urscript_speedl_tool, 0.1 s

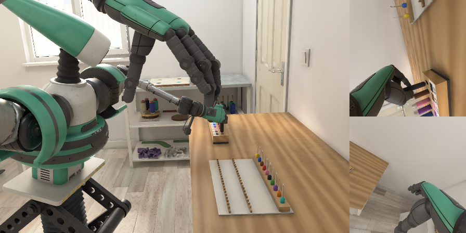R -13 87 410, 0 100 0, 97 0 -26, 96, tips 15 -12 123, 21 106 124, 4 106 125, -13 107 122, -28 104 102. L 191 420 1328, 39 48 78, -89 -1 45, 2, tips 15 -34 124, 16 -58 126, 6 -45 62, -10 -42 56, -22 -42 51. Base. Camera 522, -1 28 96, 100 5 0

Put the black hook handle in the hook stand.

speedl(in_tool([0.000, 0.000, 0.000, 0.00, 0.00, 0.00]), a=5) # right
rq_move(0) # right
set_thumb([0.000, 0.000, 0.000]) # right
set_index([0.000, 0.000, 0.000]) # right
set_middle([0.000, 0.000, 0.000]) # right
set_ring([0.000, 0.000, 0.000]) # right
set_little([0.000, 0.000, 0.000]) # right
speedl(in_tool([0.002, 0.003, 0.006, 0.00, 0.00, 0.00]), a=5) # left
rq_move(255) # left
set_thumb([0.000, 0.000, 0.000]) # left
set_index([0.000, 0.000, 0.000]) # left
set_middle([0.000, 0.000, 0.000]) # left
set_ring([0.000, 0.000, 0.000]) # left
set_little([0.000, 0.000, 0.000]) # left
set_base([0.000, 0.000, 0.00])
